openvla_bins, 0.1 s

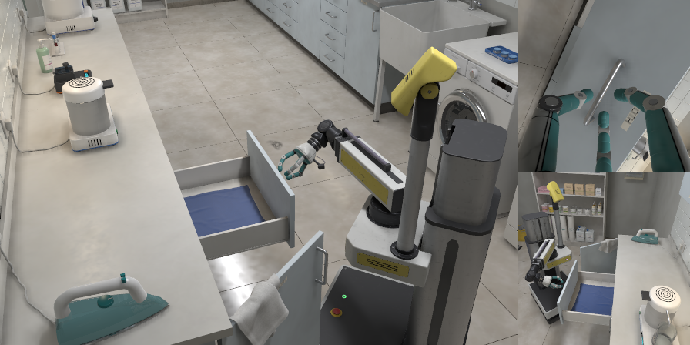R 110 1 2187, -71 70 -13, -51 -63 -59, 36, tips 0 -26 146, 23 13 146, -23 13 147. Camera 1963, -3 -84 -55

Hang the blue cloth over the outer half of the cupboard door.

128 128 128 128 128 128 65 128 128 128 128 128 128 128 128 128
